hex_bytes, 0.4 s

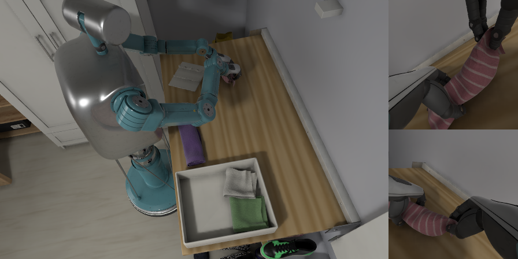R 89 1043 985, -3 98 21, 96 -4 28, 1, tips 16 41 123, 22 56 125, 4 58 125. L 63 1119 1099, 8 99 -15, -96 4 -29, 48, tips 15 -16 124, 21 -79 126, 4 -80 125. Base. Camera 1915, -9 84 54, 99 11 0

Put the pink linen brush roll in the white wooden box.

80C7FC7EE800800800FFF8008008008008008008008008008008008008008008006ED8008307FD8017F27FE8007F17FF800800800
